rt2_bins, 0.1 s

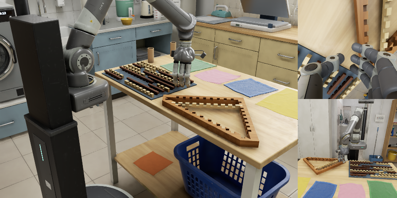R 506 -224 84, -11 -6 -99, -90 -41 12, 14, tips 0 -19 175, 30 18 177, 0 18 178, -30 18 178. Base. Camera -572 -1050 612, 65 64 -42, 70 -72 -2

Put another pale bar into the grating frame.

0 132 151 128 128 128 119 229 128 128 128 128 128 128 128 128 128 128 128 128 128 128 128
